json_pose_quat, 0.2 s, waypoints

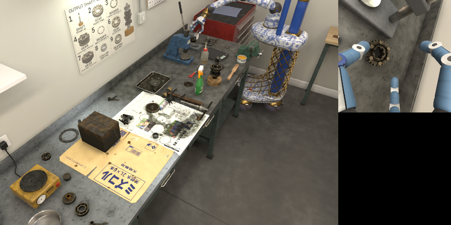R 645 500 107, 23 69 -69, 94 4 35, 99, tips 0 -57 147, 50 29 147, -50 29 147. Base. Camera -552 2714 1248, 42 -63 -66, -83 -56 1
{"arm": {"position": [0.645, 0.500, 0.107], "rotation": [0.144, -0.588, -0.706, -0.367], "gripper": 0.099, "thumb": [0.000, -0.057, 0.147], "index": [0.050, 0.029, 0.147], "middle": [-0.050, 0.029, 0.147]}, "base": [0.000, 0.000, 0.000]}

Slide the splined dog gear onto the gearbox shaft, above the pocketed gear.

{"arm": {"position": [0.647, 0.519, 0.068], "middle": [-0.050, 0.029, 0.146]}, "base": [0.000, 0.000, -0.001]}
